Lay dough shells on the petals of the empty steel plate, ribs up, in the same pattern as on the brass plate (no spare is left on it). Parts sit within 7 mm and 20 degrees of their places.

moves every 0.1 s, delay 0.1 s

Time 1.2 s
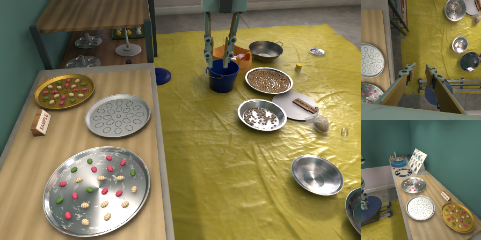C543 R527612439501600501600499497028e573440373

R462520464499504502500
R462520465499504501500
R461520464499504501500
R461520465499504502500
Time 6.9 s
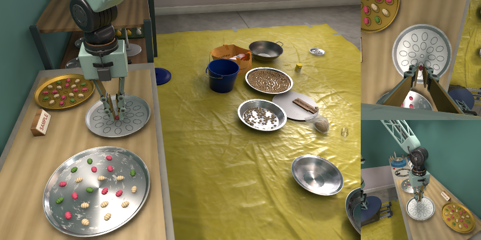C543 R446651419500600500599500513014e516485368

R500510500
R500505500
R500504500500500500508
hold
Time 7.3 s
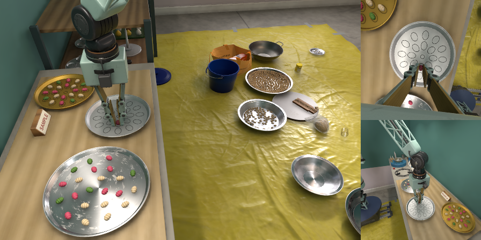C543 R446654418500600500599500513014e515487369

R500500500
hold
R500498500
R500491500
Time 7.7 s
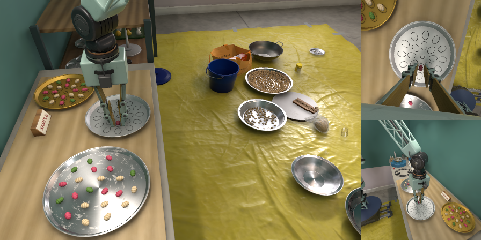C543 R446654418500600500599500513022e515487369

R500483498500499500506
R502480490500496500500
R504482479500493500500
R506485467500489500500
